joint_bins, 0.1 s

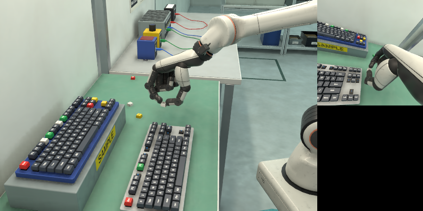R joints 34 -22 130 10 35 -12, 488 -199 79, 23 17 -96, 77 -64 7, 3, tips 25 48 155, 26 80 157, 9 64 89, -14 61 79, -31 60 72. Torso joints 322. Camera 680 687 564, -17 -86 -47, -98 20 0

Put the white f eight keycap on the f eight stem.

114 127 130 119 125 143 0 128 128 128 128 128 128 128 128 128 128 128 128 128 128 128 128
